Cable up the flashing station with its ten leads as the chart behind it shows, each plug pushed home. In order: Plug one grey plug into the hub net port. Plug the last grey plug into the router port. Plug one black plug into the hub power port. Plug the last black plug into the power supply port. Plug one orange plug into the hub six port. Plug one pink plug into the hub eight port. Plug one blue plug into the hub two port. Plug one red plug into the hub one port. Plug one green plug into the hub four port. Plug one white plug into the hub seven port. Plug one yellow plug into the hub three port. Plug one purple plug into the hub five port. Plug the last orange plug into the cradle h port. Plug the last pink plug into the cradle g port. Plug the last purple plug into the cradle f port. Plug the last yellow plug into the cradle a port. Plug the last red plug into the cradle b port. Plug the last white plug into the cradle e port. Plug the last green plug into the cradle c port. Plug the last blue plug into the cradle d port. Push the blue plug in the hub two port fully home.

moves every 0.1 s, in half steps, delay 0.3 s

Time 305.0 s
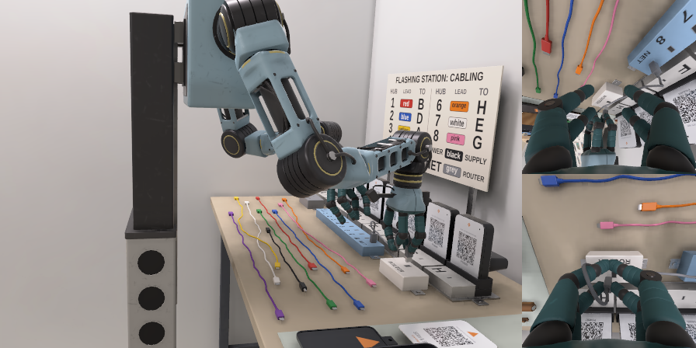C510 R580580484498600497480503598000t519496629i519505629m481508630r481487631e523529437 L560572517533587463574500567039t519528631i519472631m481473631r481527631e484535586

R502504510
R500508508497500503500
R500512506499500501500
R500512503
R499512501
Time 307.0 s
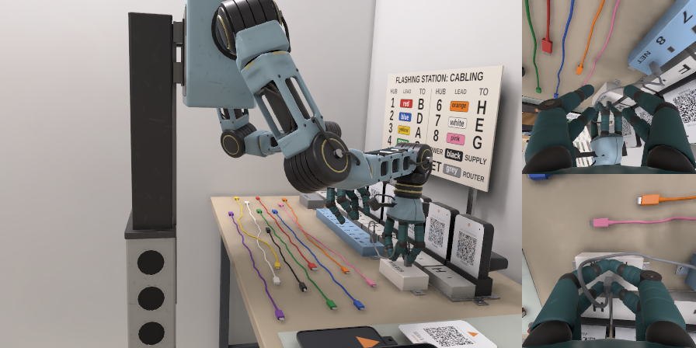C510 R581587487495599491480508598000t519496629i519505629m481508630r481487631e526529443 L560572517534587463574500567039t519528631i519472631m481473631r481527631e484535586

Rt500481503i500514503m500511502r500483503
Rt500470506i500517505m500517504r500483503
Rt500469504i500517505m500517504r500483503
Rt500471500i500517503m500517503r500483501
Rt500477496i500517502m500517502r500483500
Rt500484496i500518501m500517501r500484499
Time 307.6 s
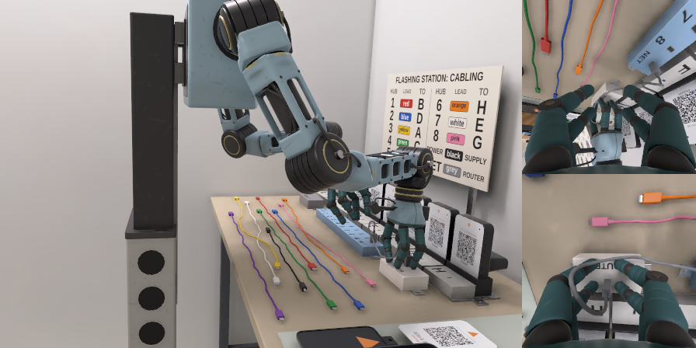C510 R582588488494599491479508598029t519472634i519517632m481517631r481474633e526529444 L561572517533587463574500567039t519528631i519472631m481473631r481527631e484535586

Ri500518500m500517501r500486498
Ri500516498m500517500r500488497
Ri500514498m500517500r500492498
R497502500i500512497m500517499
Ri500510497m500517498
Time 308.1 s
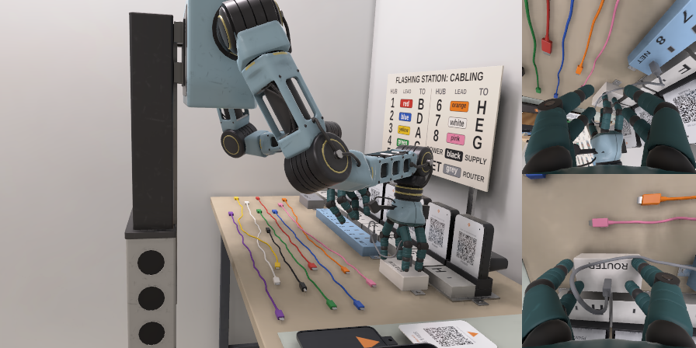C510 R581588487494599491480507598082t519443631i519541635m481533633r481452633e526529443 L560572517533587463574500567039t519528631i519472631m481473631r481527631e484535586

Rm500517497
Rm500517496
R497494500t500512500i500490500m500489500r500511500 L494490503
R496482502499500499500i500488500m500486501 L489472509
R496468504497500497500t500512500i500488500m500485501r500511500 L481450518499498501500
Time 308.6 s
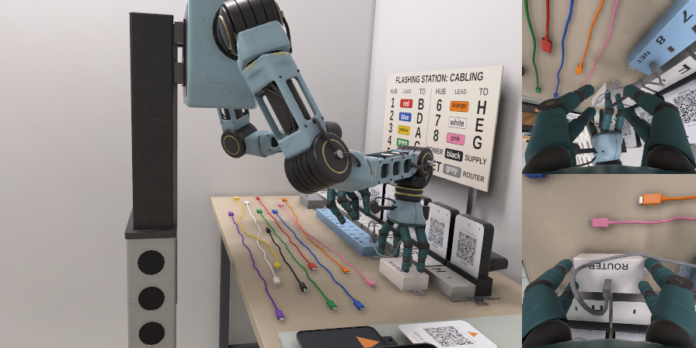C510 R581588487494599491479507598097t519443631i519556631m481554631r481446631e526529443 L560572517533587463574500567039t519528631i519472631m481473631r481527631e484535586

R493454507t500512500i500489500m500488500r500511500 L474434528496494504500
R489438515t500512500i500489500m500489500r500511500 L471434536490488510500
R484422520t500512500i500489500m500488500r500511500 L473446543485482519500
R477406528500498500500t500511500i500489500m500488500r500511500 L473462546480476525500
R470394532t500505500i500490500m500495500r500505500 L473474549477472528500e468502511
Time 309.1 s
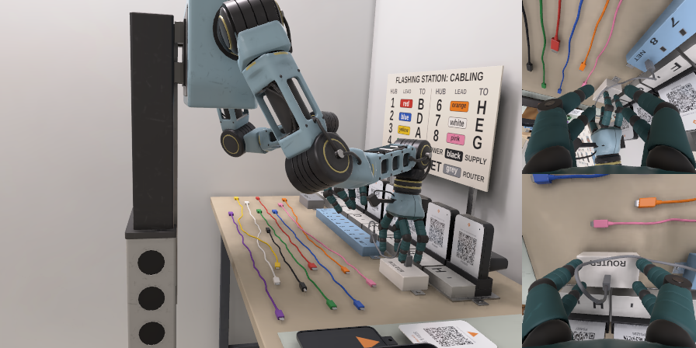C510 R581583488495599490479509597067t519460631i519543631m481541631r481460632e526529443 L558564520533587463573501568039t519528631i519472631m481473631r481527631e483534588

R461400527499492501500t500504500i500495500m500495500r500505500e532478489 L473480549475468529500
R454424514496482504500t500501500i500499500m500498500e543464466 L473482549477468530500
R449456496496470507500t500505499i500494498m500492498r500508498e543456445 L473482549477468530500
R447486478493460510500t500501500i500499500m500499500r500502500e535456437 L473484549477470530500
R445504468493454510500i500498500e526456434 L473484549475470529500
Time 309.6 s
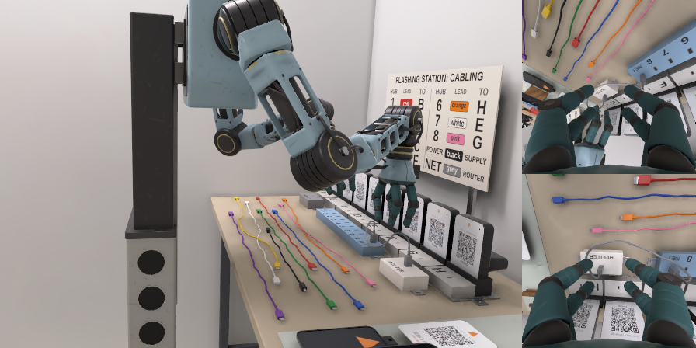C510 R576565494496599490477509597043t519471631i519530631m481530631r481471632e528528443 L552557529526586455558523578039t519528631i519472631m481473631r481527631e477534592

R445512465492452512500m500502500r500498500e522454436 L472482548475470529500
R444516464493450510500m500501500e521452440 L472482548475468529500
R444516464493450513500e521452446 L472482548477468530500
R444518464495450511500e520452450 L475484548477468530500
R446518464492450512500e511460459 L475484548477470530500
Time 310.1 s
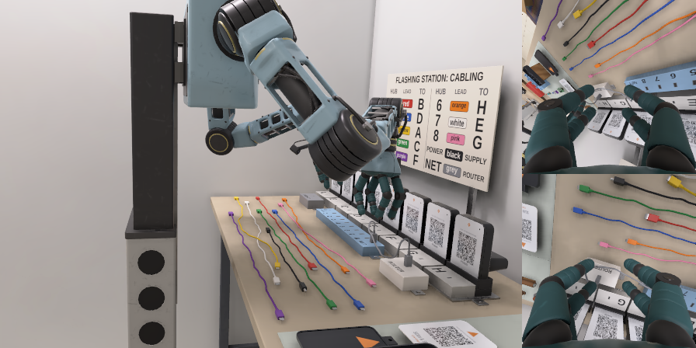C510 R566562489495599484450512586039t519473631i519528631m481527631r481473631e535519431 L547553539519582446533547582039t519528631i519472631m481473631r481527631e470534594

R446518464493450510500 L475484548475470529500
R444516464493450510500 L473484549475470529500
R444516464493450510500 L474484542478472526500
R444516464493450510500 L479488535482478522500
R445516465492450509500 L485492522489484515500
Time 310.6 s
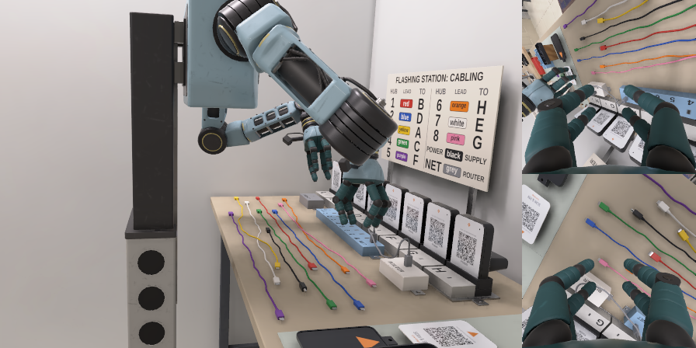C510 R555566482496597477423511563039t519473631i519528631m481528631r481473631e537511422 L542550548515575436503564577039t519528631i519472631m481473631r481527631e463533594

R446516464492450509500 L492496512
R445516465492450509500
R445516465493450510500
R445518465493450510500
R444522466492450509500
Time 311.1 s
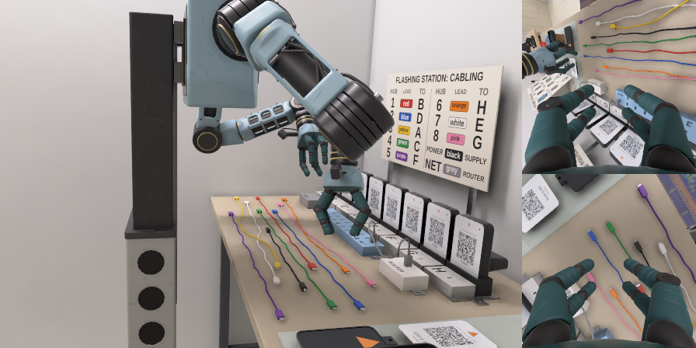C510 R544569475499596471406508532039t519473631i519528631m481528631r481473631e535509416 L539548554515571431485571569039t519528631i519472631m481473631r481527631e458533594

R442532468492450509500
R442544471492452509500
R448552479493458507500
R458554486495468506500
R472550495497480503500
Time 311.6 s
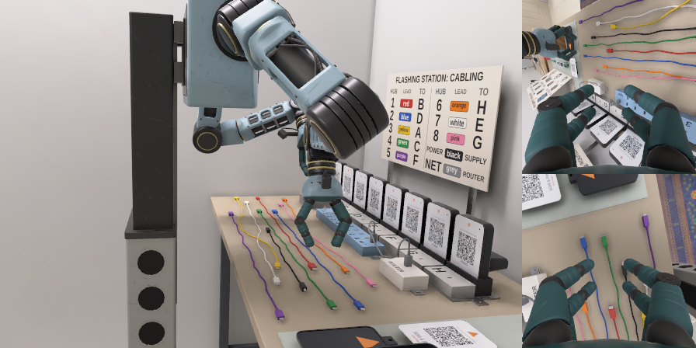C510 R533574468504594467400503497039t519473631i519528631m481528631r481473631e532507412 L539548554515571431485571569039t519528631i519472631m481473631r481527631e458533594

R482542502
R490530505
R496518504
hold
R499504501
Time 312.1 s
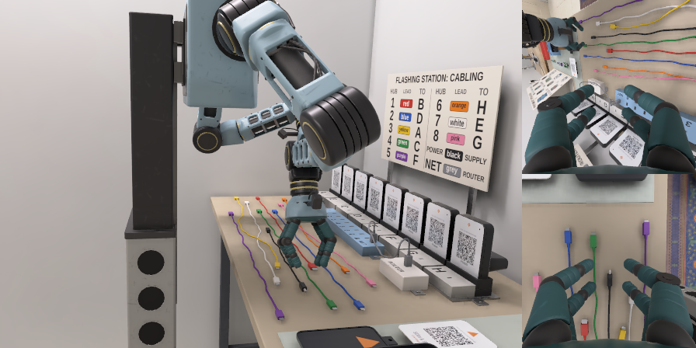C510 R527584466507593465402500479039t519473631i519528631m481528631r481473631e529510412 L539548554515571431485571569039t519528631i519472631m481473631r481527631e458533594

hold
hold
hold
R499504499t500506500i500494500m500494500r500505500
R498512496t500503499i500496499m500496499r500504499
R498524493503502500500t500512497i500481495m500482495r500518495
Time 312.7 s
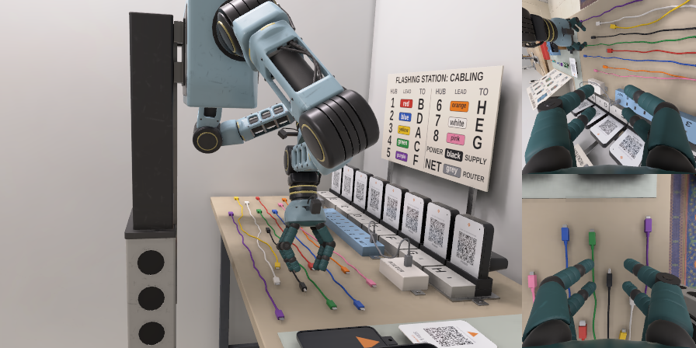C510 R527586467507594465402500479039t519473631i519528631m481528631r481473631e529511413 L539548554515571431485571569039t519528631i519472631m481473631r481527631e458533594

R498532490t500505500i500495500m500496500r500504500
R497536489503504500500i500497501m500497501r500502501
R497534492t500501501i500501502m500500502r500500502
R497530494t500508497i500487495m500487496r500512496
R499526499t500502500i500499500m500498500r500502500
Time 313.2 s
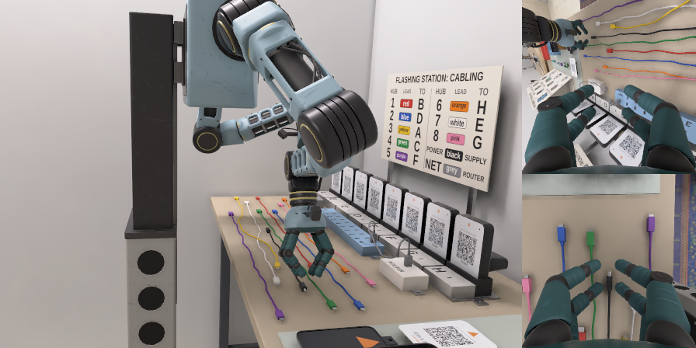C510 R527590466507594466402500480018t519482630i519516629m481517629r481483629e528512413 L539548554515571431485571569039t519528631i519472631m481473631r481527631e458533594

R499520499t500507498i500489496m500490497r500509497
R500514500t500496502i500504502m500504502r500495502
R499508499t500497501i500505502m500505502r500496502
Rt500496502r500494503
hold
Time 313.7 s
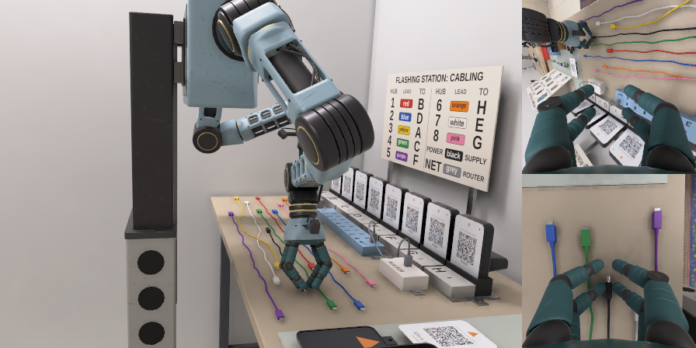C510 R527595465506594467402500481007t519487629i519510629m481511629r481488629e527513414 L539548554515571431485571569039t519528631i519472631m481473631r481527631e458533594

Rr500498501
Rm500502501
Rm500502501
Rr500498501
hold
R499500499r500497501
Rm500503501
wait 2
R499500499m500484494r500515494
Rr500516494
hold
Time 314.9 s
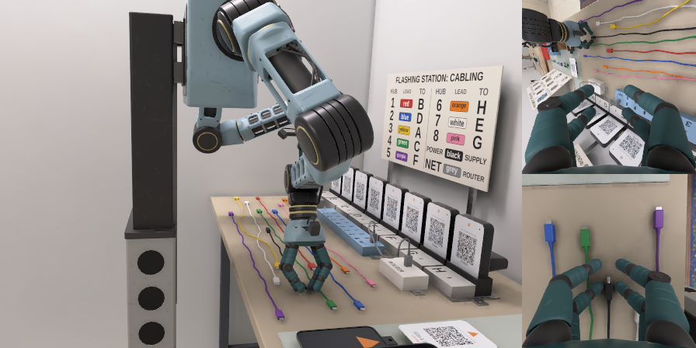C510 R527596465506594467402500481017t519483631i519516631m481517631r481483631e527513414 L539548554515571431485571569039t519528631i519472631m481473631r481527631e458533594

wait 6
R499494499 Lt500502500i500497500m500497500r500503500
R499486499
R499474501 Lt500502500i500498500
R502464507503500500500
R508452527507500501500
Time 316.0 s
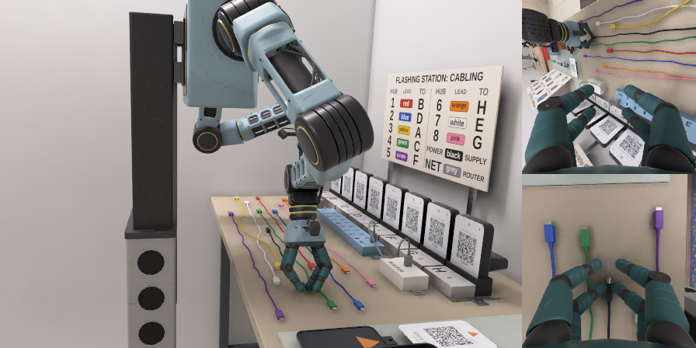C510 R527596465506594467402500481017t519483631i519516631m481511630r481489630e527513414 L539548554515571431485571569040t519528631i519472631m481472631r481528631e458533594

R516444545513500504500
R523438563517500505500
R528434575521500504500
R531436584526500505500
R531440587530498506500
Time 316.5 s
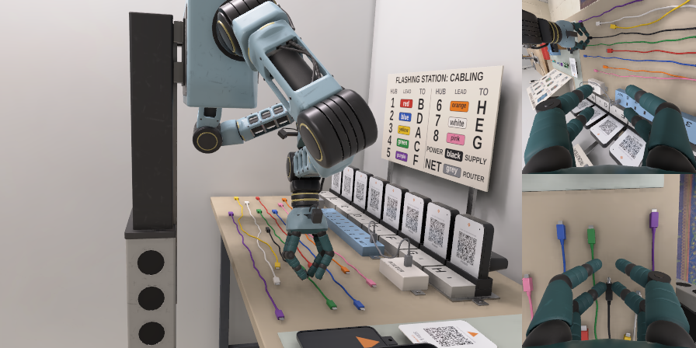C510 R528589468506595470402500481017t519483631i519516631m481511630r481489630e529511413 L539548554515571431485571569043t519530631i519470631m481470631r481530631e458533594

R533448588534498507500
R534456589538498509500
R537462592543500507500
R536466594544500508500 L499500499
R537468595547500508500 L499500483
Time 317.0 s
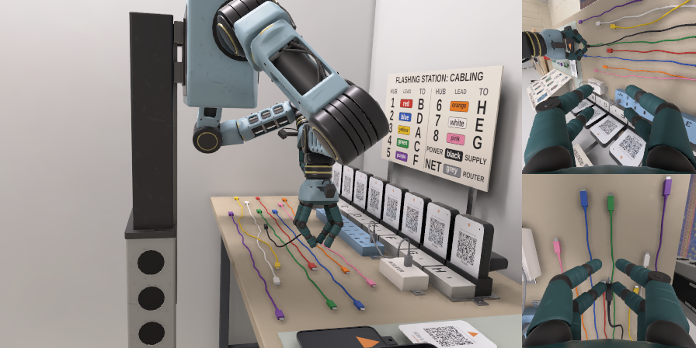C510 R534576484502599487402499481017t519483631i519516631m481511630r481489630e533510416 L539548554515571431485571569043t519530631i519470631m481470631r481530631e458533594

R536468594547498508500 L500502465
R537468592547498508500 L502504439499500501500
R535470588547498508500 L506506423e517514467
R529476574540500507500 L512512426
R523482557530500506500 L515516440
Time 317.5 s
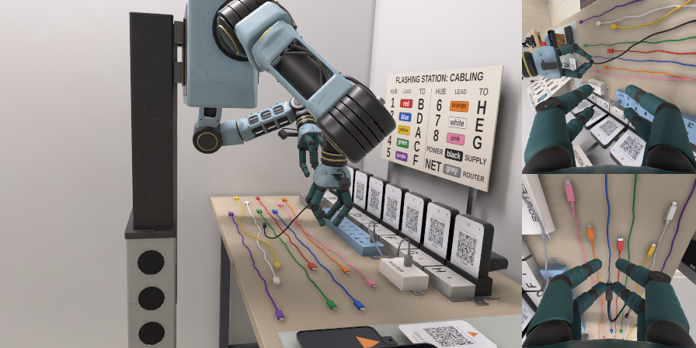C510 R542570504496599516402499480017t519483631i519516631m481511630r481489630e536510419 L539548552515571431485571569043t519530631i519470631m481470631r481530631e458533593

R514488535519500504500 L513516460
R505494518510500501500 L509514476
hold
L501504496
hold
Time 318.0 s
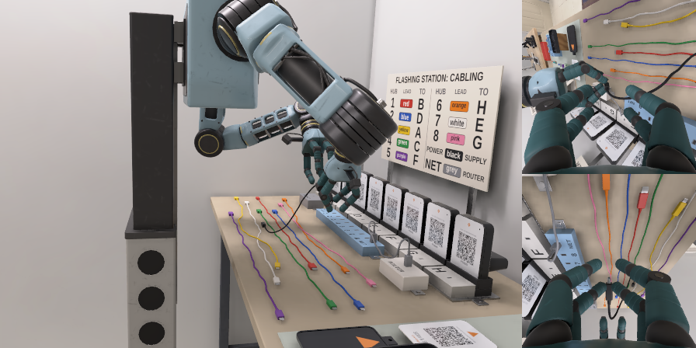C510 R547565519491591540402499479017t519483631i519516631m481511630r481489630e538511422 L542551539514571431485571569043t519530631i519470631m481470631r481530631e462535588

hold
hold
L500506494t500495500i500505500m500506500r500495500
L501512487
L503524476497500500500t500495500i500505500r500495500
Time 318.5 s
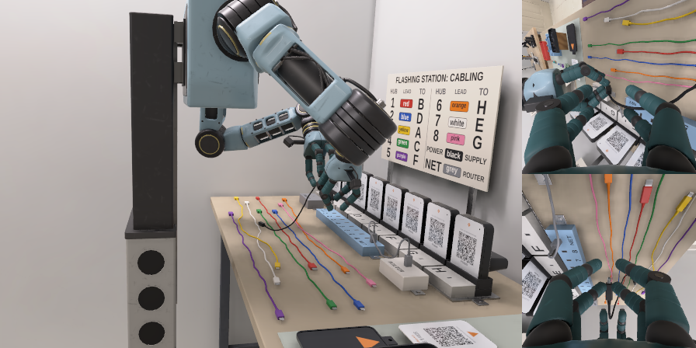C510 R548564519491591541402500479017t519483631i519516631m481511630r481489630e538511422 L542552538515571431485571569043t519530631i519470631m481470631r481530631e462536587

L503532467496502499500t500495500i500505500m500506500r500495500
L503536465t500495500i500505500m500506500r500495500
L499532466496500499500t500495500i500505500m500506500r500495500
L492524471t500495500i500505500m500506500r500495500
L485518478t500495500i500505500m500506500r500495500
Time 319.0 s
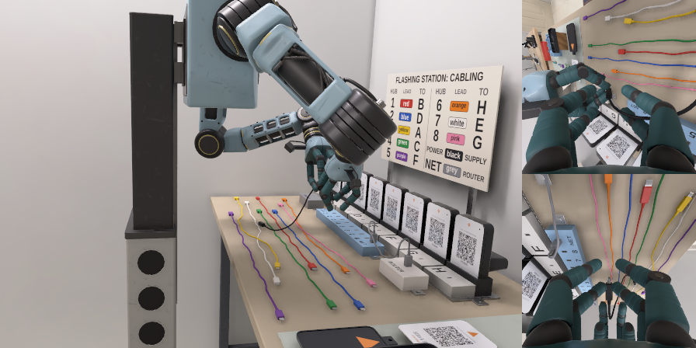C510 R548564519491591541402500479017t519483631i519516631m481511630r481489630e537511422 L543556534514569429485572568030t519523631i519476631m481477631r481524631e462536586

L484510485500500500500t500495500i500505500m500506500r500495500
L487506491t500495500i500505500m500506500r500495500
L491504495t500495500i500505500m500506500r500495500
Lt500495500i500505500m500506500r500495500
Lt500495500i500505500m500504500r500495500
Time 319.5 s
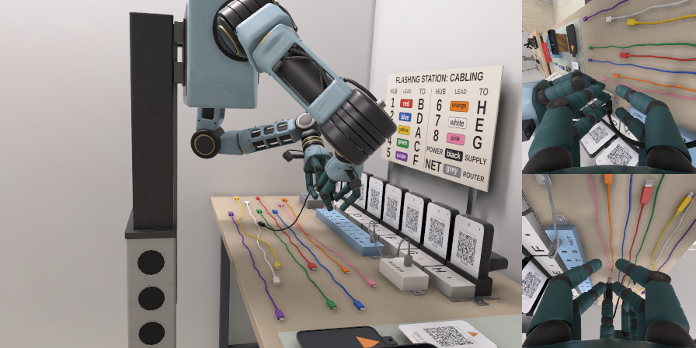C510 R548564519491591541402500479017t519483631i519516631m481511630r481489630e537511422 L542560529515568429485573567015t519515631i519484631m481486631r481517631e460536583

Lt500495500i500505500m500501499r500499500
Lt500495500i500505500m500500499r500500499
Lt500495500i500505500r500500499
Lt500495500i500505500
Lt500495500i500506500
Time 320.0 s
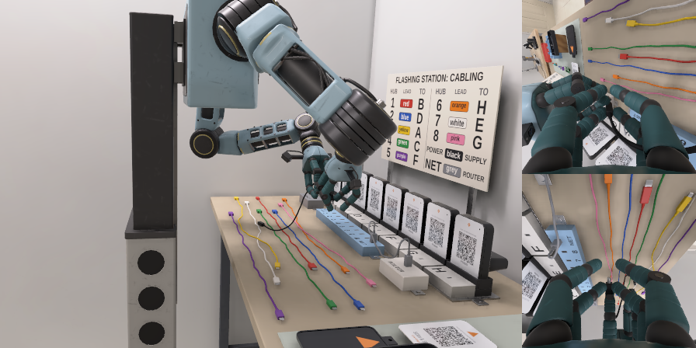C510 R548565519491591541402500479017t519483631i519516631m481511630r481489630e537511422 L541561528515568429485573567001t519508631i519490631m481489632r481514632e459536583

Lt500495499i500507499
Lt500497499i500504498m500502499r500499500
Lt500490495i500515493m500514495r500488496
Lt500480489i500529482m500527486r500474487
Lt500472481i500540469m500538473r500463475
Lt500471479i500541465m500539469r500461471
Lm500539470r500462472
Lt500473480r500462472
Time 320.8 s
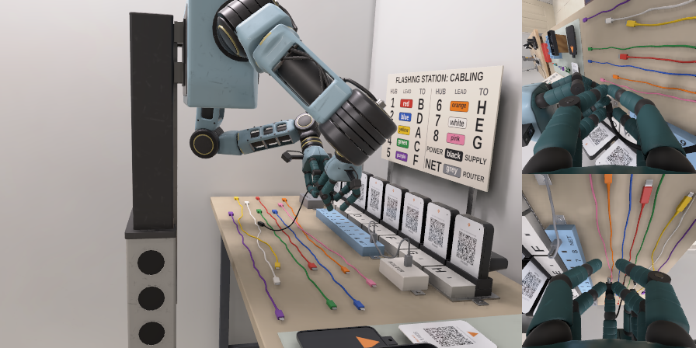C510 R548564519491591541402500479017t519483631i519516631m481511630r481489630e538511422 L541561528514568429485573567000t519504632i519493632m481490631r481512631e459536583

hold
Li500542465
Rm500495498r500505498 Lt500473481
Rm500501500r500501500
Rt500498500i500502500m500502500r500498500
Rt500495500i500505500m500504500r500496500
Rt500490500i500511500m500512500r500487500
Rt500491500i500509500m500513501r500486501
hold
Ri500503500
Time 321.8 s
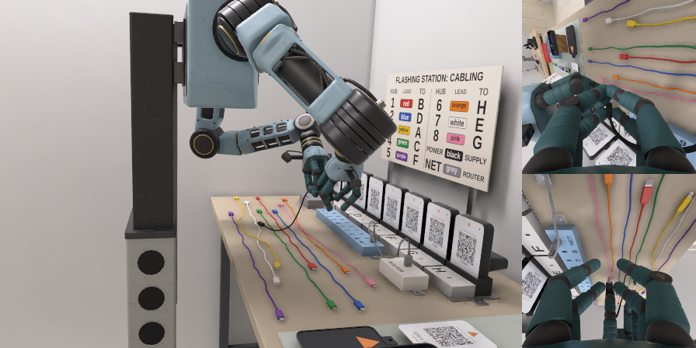C510 R548564519491591541402500479023t519480631i519519631m481514630r481486630e538511422 L541561528514569429485573567000t519502631i519493632m481491631r481511631e459536583

Rm500503500
hold
R497496497m500502500
R500492492
R502484483
R505478472
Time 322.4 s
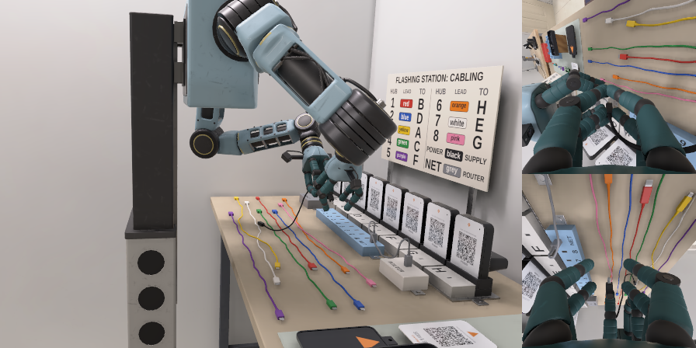C510 R548564519491591541402500479039t519472631i519527631m481526631r481473631e537511422 L541561528514569429485573567000t519502631i519493632m481491631r481511631e459536583

R505476477500502500500 L497498509503500500500
R504480493500506500500 L499498527507500501500
R501492528503514500500 L500500555516500504500e509498522
R498506569504520498500 L503500588526500505500e515494536
R495518602506526500500 L505502614533500506500e520490549
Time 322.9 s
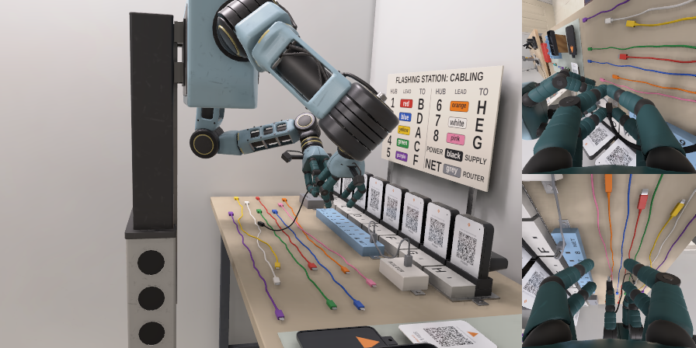C510 R549561516491591541402500480039t519472631i519527631m481527631r481473631e537509419 L541561529514569429485572567000t519502631i519493632m481491631r481511631e459536583

R493524622506530500500 L506502629536500506500e522484559
R492528629506532500500 L506502634537500507500e523482563
R490528631506534500500 L506500634538500509500e523478563
R490528631507534498500 L506500634538500509500e525476561
R492528629507534498500 L504500633538500509500e523472560
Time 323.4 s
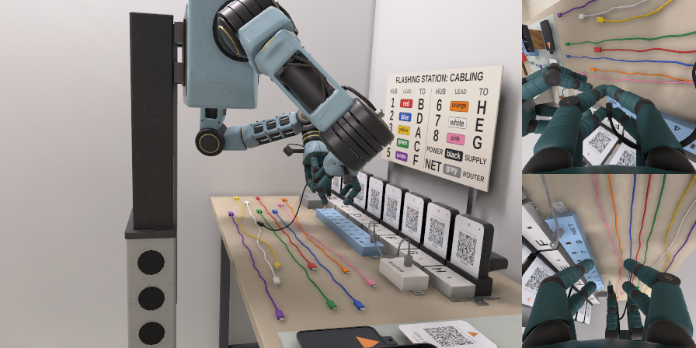C510 R549563531497589545400500495039t519472631i519527631m481528631r481473631e539515429 L542561548512581443483559579000t519502631i519493632m481491631r481511631e462535590

R492528629506534497500 L504502633538500509500e520468563
R490528628506534497500 L504502633541500509500e521456577
R491526615506530497500 L504502633541500509500e519450576
R492520594506524497500 L506500634540500507500
R494512562504518498500 L507502630538500509500t500474481i500541465
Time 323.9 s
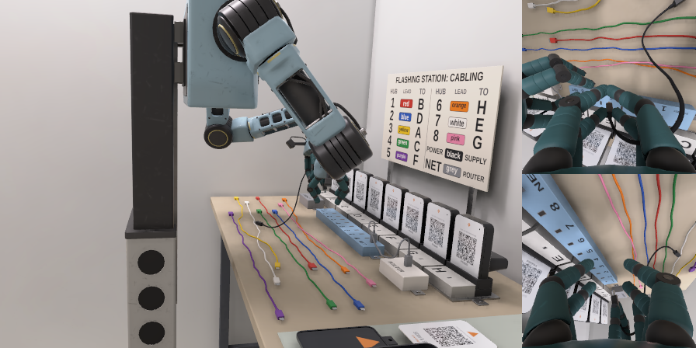C510 R548570558508588547402500517039t519472631i519527631m481528631r481473631e537523453 L544562575507594465480535591000t519502631i519493632m481491631r481511630e466530603

R497504533504510498500 L507506624537500507500
R498500511 L509524604533500506500t500473481i500542465
L513552580524500503500
L517574552517500502500
L521584528
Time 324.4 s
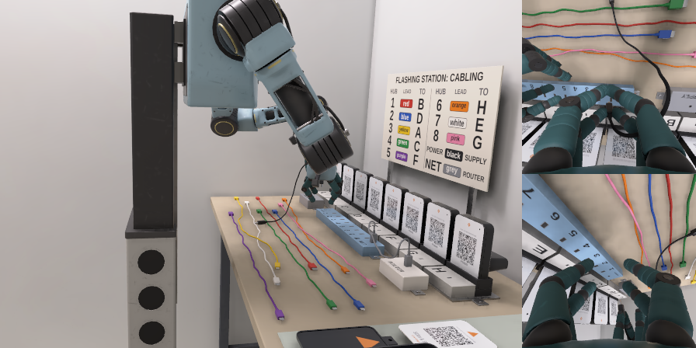C510 R548573573515587547405500531039t519472631i519527631m481528631r481473631e532524470 L545563603502600491479509597000t519502631i519493632m481491631r481511630e469521616

L520574511
L520558502
L516536498
L511522497
L507510496
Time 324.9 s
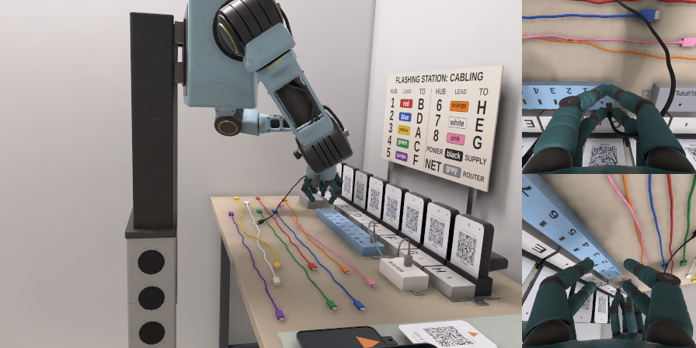C510 R548573573515587548405500531039t519472631i519527631m481528631r481473631e532524471 L549577612499600500479500598000t519502631i519493632m481491631r481511630e473520616

L504506496
hold
L500500497
hold
hold
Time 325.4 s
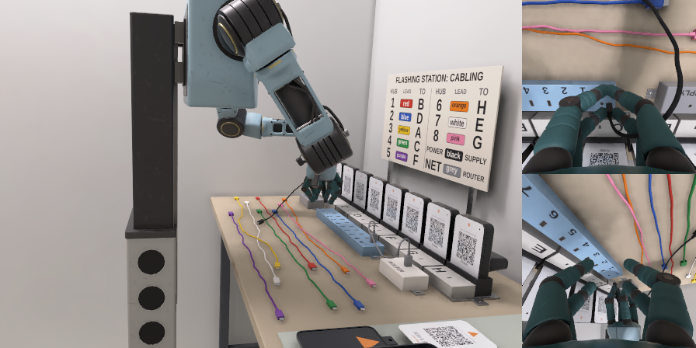C510 R548573573515586548405500531039t519472631i519527631m481528631r481473631e532524471 L551582612500600500479500598000t519502631i519493632m481491631r481511630e475522614

hold
hold
R498500496 L498498496
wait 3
R500498497
hold
hold
L500498497
L501498496
L505500494500500503500
L507502493
L510502493502500504500
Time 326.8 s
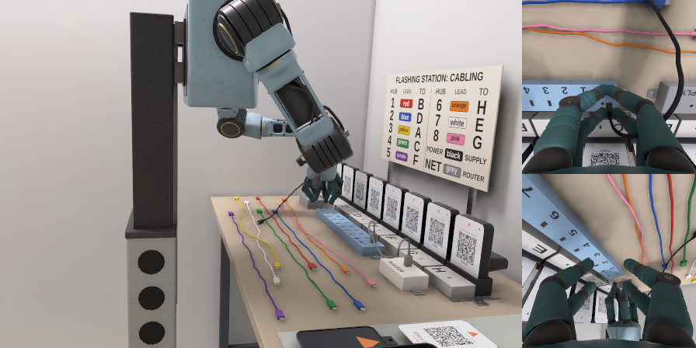C510 R548573573515586548405500531039t519472631i519527631m481528631r481473631e532524470 L552582612500600500479500598000t519502631i519493632m481491631r481511630e475522614

L511502491502500504500
L511502491
L511502491500500503500
L511502491500500503500
L510504493
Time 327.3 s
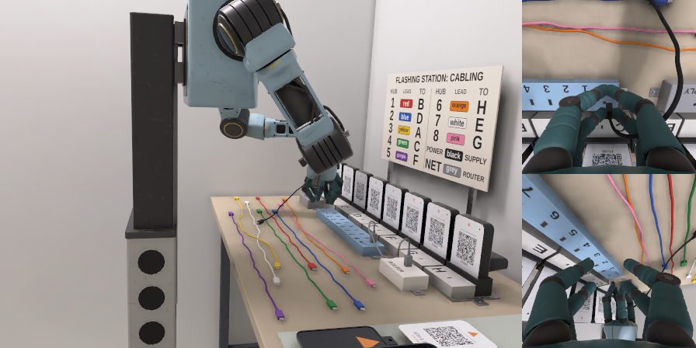C510 R548573573515586548405500531039t519472631i519527631m481528631r481473631e532524470 L553582611498600500479499598000t519502631i519493632m481491631r481511630e478522613

L507504493500500503500
L505506494500500503500
L501508496
L500508497
L499508499
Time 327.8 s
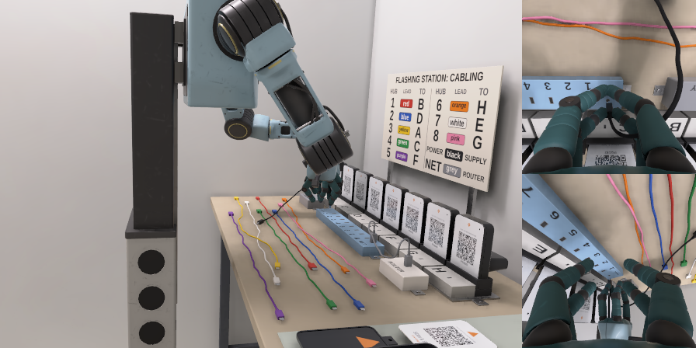C510 R548573573515586548405500531039t519472631i519527631m481528631r481473631e532524470 L556583610496600500479499598000t519502631i519493632m481491631r481511630e482523612

L499508499
L499506499
L499506499
hold
hold
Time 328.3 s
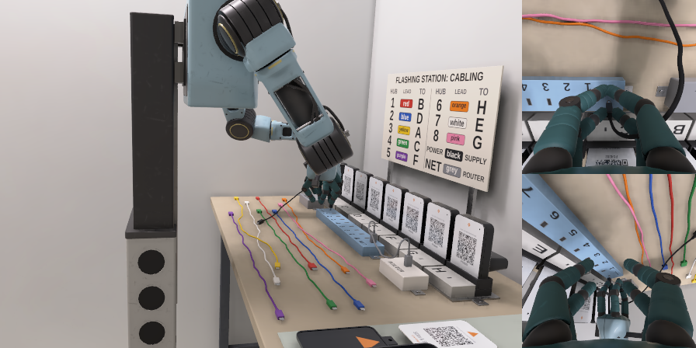C510 R548573573515586548405500531039t519472631i519527631m481528631r481473631e532524470 L556585609495600500479499598000t519502631i519493632m481491631r481511630e483523611

hold
hold
L498504496
L498506496
L497510497
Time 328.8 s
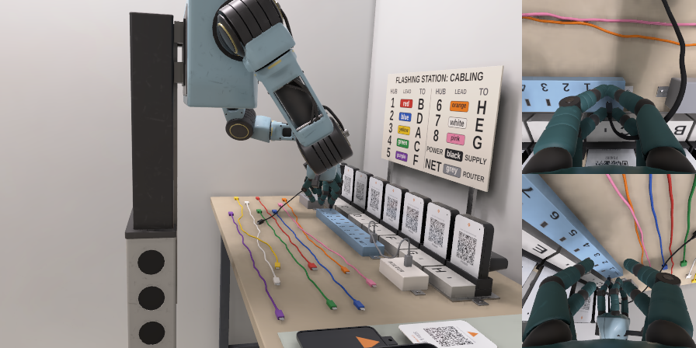C510 R548573573515586548405500531039t519472631i519527631m481528631r481473631e532524470 L556586610495600500479499598000t519502631i519493632m481491631r481511630e483523611

L499514499
L499518499
L497520497
L497522497501500501500
L497526497
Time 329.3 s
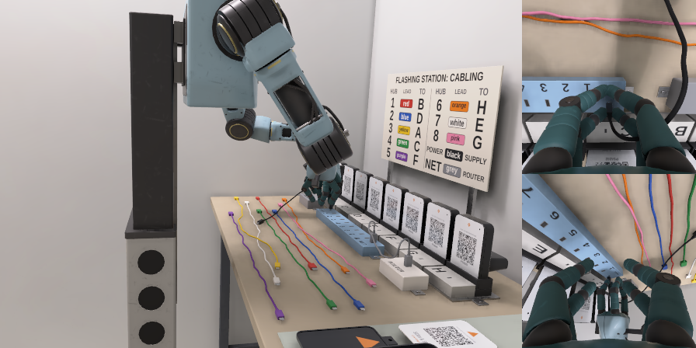C510 R548573573516586548405500531039t519472631i519527631m481528631r481473631e532524470 L556586609495600500479499598000t519502631i519493632m481491631r481511630e483523611

L499522499
L499522499
hold
hold
hold
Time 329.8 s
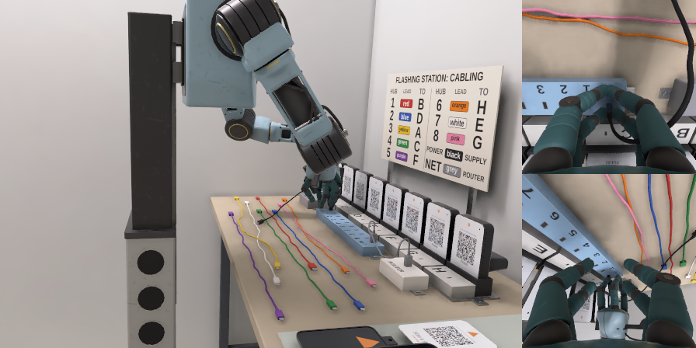C510 R547573573516586548405500531039t519472631i519527631m481528631r481473631e532524471 L556588609496600502479498598000t519502631i519493632m481491630r481511630e483523610

Lt500474481i500541465
Lt500479485i500535473m500532479r500467479
Lt500485490i500527482m500524487r500475487
R500492497 L499514499t500489492i500522485m500521489r500478489
R497476492 L499506499t500503498i500505494m500506496r500492496
R495454476499498499500 L499500499t500519501i500485499m500488501r500509500
R496438455497496500500 Lt500522501i500477500m500481501r500515500
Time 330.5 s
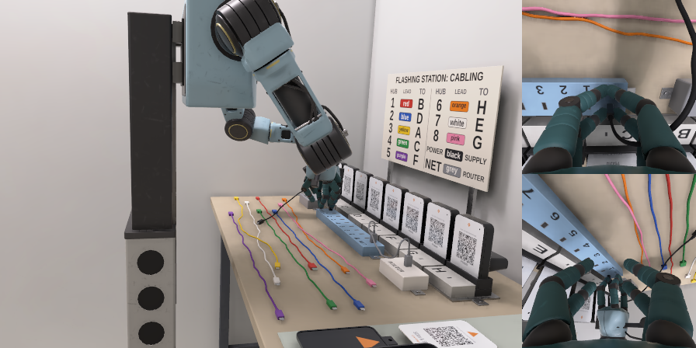C510 R548573573516586548405500531039t519472631i519527631m481528631r481473631e532524471 L556589609496600502479498598000t519503630i519494632m481492630r481512630e483524610

R498440427494492500500 Lt500520501i500479502m500480501r500516501
R501454400492486500500 Lm500487501r500511501
R506476380487480502500 Lt500504500m500495500r500504500
R511490368484476502500
R514498365484476502500 Li500500499
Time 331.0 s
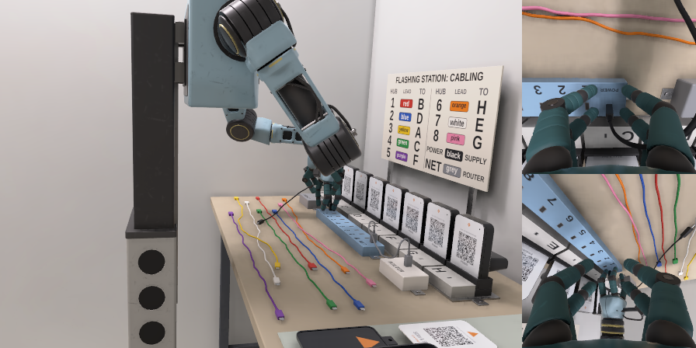C510 R547564565515587547404500529039t519472631i519527631m481528631r481473631e535524465 L556589609495600501479498598035t519526631i519475631m481474631r481526631e483524610

R514500362483476501500 Lt500499500i500501500
R514500362483474501500 L499496499
R512500361483474501500 L499492499
R512500361484474502500 L497480497
R512500361484476502500 L497464497
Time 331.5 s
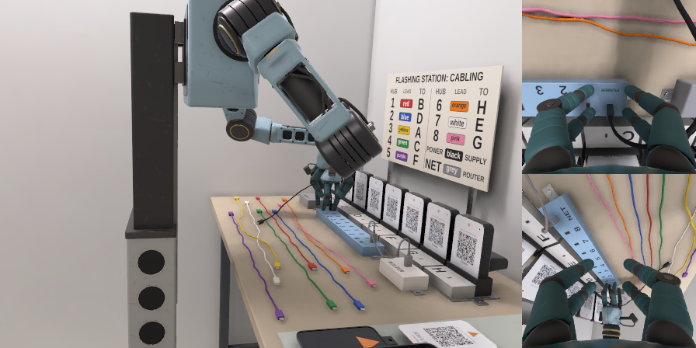C510 R549562539508591540401502514039t519472631i519527631m481528631r481473631e539520444 L556589609495600501479498598039t519528631i519473631m481472631r481528631e483524610

R514500362484476502500 L494446497i500499500
R514500362483474501500 L491428497e493494513
R514500362483474501500 L484410496
R512502364482474502500 L479394494
R511500377484478502500 L473394483494500500500
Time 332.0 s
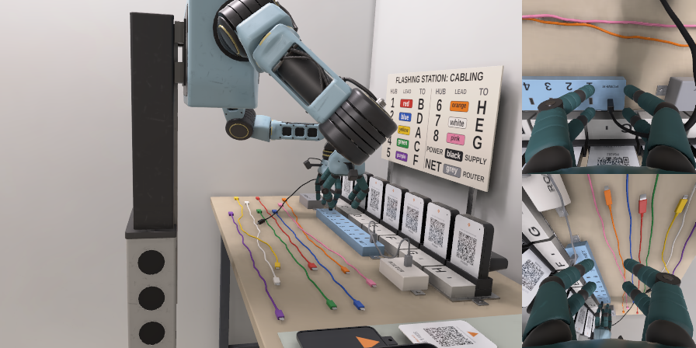C510 R552562512501595531400502497039t519472631i519527631m481528631r481473631e537511421 L556583609495600501479498598038t519527631i519473631m481472631r481528631e482523611

R509500399487482502500 L471404464486500498500e483472533
R505500431492488500500 L470426439474500495500e477470536
R503500462 L470446417464500491500e471480525
L471462402456500492500
L472468395452498490500
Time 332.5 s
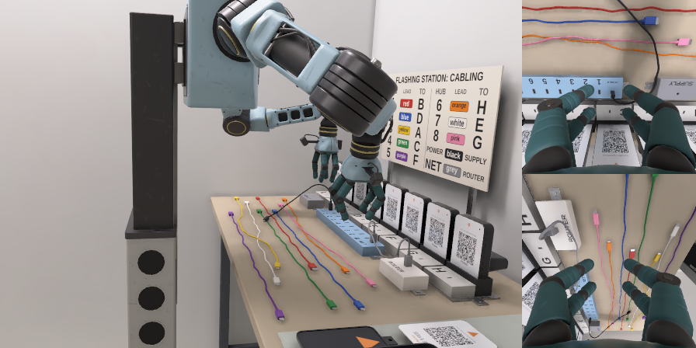C510 R554562488496597522402501481039t519472631i519527631m481528631r481473631e531499405 L552563605497600498479502598039t519527631i519472631m481472631r481528631e479520615

L471472391452498490500
L472472389450498489500
L472474389450498489500
L472474389450498489500
L472474392451498487500
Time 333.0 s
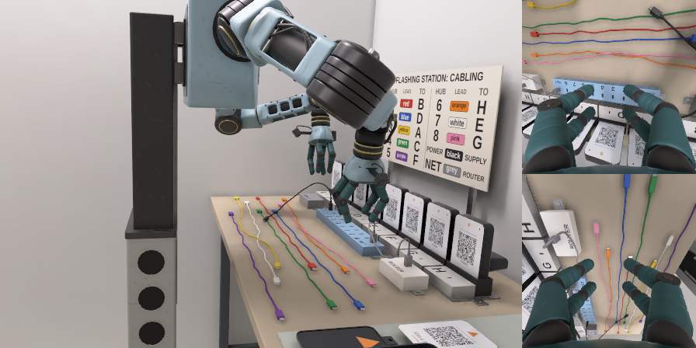C510 R554562484496598520402500479039t519472631i519527631m481528631r481473631e530496403 L547555585504595470479530593039t519527631i519472631m481472631r481528631e472520617

L472474392453500489500e457532449
L476476403457500490500
L479480420464500491500
L485486445476498494500
L492492471
